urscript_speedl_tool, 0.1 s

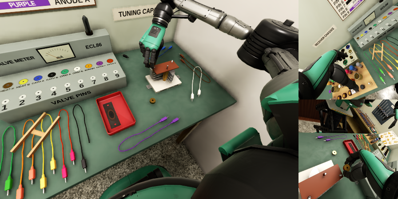R 38 335 426, -1 100 0, -48 0 -88, 18, tips 16 31 124, 24 64 125, 7 65 125, -10 43 56, -22 42 51. L -454 189 -25, 0 100 0, 46 0 -89, 96, tips 15 12 123, 21 -106 124, 4 -106 125, -13 -107 122, -28 -104 102. Base. Head -28 47. Camera 1260, 6 81 58, 100 -7 0

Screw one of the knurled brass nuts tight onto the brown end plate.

speedl(in_tool([0.005, -0.042, -0.005, 0.02, -0.01, -1.26]), a=5) # right
rq_move(246) # right
set_thumb([0.000, 0.000, 0.000]) # right
set_index([0.000, 0.000, 0.000]) # right
set_middle([0.000, 0.000, 0.000]) # right
set_ring([0.000, 0.000, 0.000]) # right
set_little([0.000, 0.000, 0.000]) # right
speedl(in_tool([0.000, 0.000, 0.000, 0.00, 0.00, 0.00]), a=5) # left
rq_move(0) # left
set_thumb([0.000, 0.000, 0.000]) # left
set_index([0.000, 0.000, 0.000]) # left
set_middle([0.000, 0.000, 0.000]) # left
set_ring([0.000, 0.000, 0.000]) # left
set_little([0.000, 0.000, 0.000]) # left
set_base([0.000, 0.000, 0.00])
set_head([0.00, 0.00])
